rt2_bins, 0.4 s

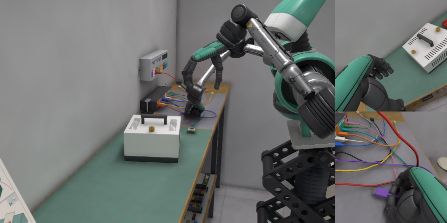R 527 -281 0, 44 -19 -88, -41 -91 -1, 0, tips 18 38 106, 19 54 107, 6 44 66, -10 41 59, -22 41 54. L 373 332 307, 0 0 -100, -100 0 0, 61, tips 15 -9 125, 21 -85 126, 4 -85 125, -12 -86 122, -27 -87 110. Base. Camera 247 1326 538, 22 -93 -30, -97 -23 1

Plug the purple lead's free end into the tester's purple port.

0 128 128 140 128 128 128 254 128 128 128 128 128 128 128 128 128 128 128 128 128 128 128 128 128 128 128 128 128 94 128 128 128 128 128 128 128 128 128 128 128 128 128 128 128 128 128 128
